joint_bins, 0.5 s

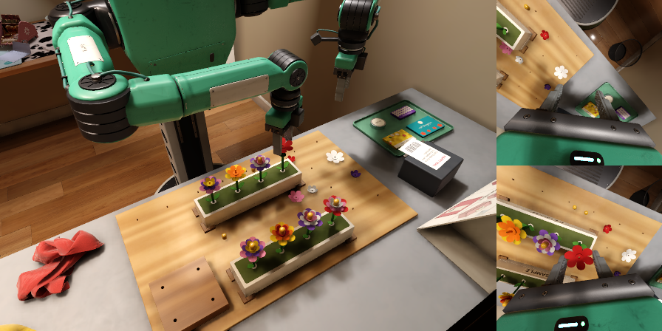R joints 91 5 -95 96 -90 85 -118, 483 107 160, 0 0 -100, -50 87 0, 51. L joints 99 76 -98 130 93 -90 88, 424 349 206, 0 0 -100, -57 82 0, 65. Torso joints 641. Base. Camera 1005 -261 709, -64 32 -70, 49 87 -5

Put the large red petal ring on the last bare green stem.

123 127 123 126 122 124 128 114 128 128 128 128 128 128 128 151 128 128 128 128
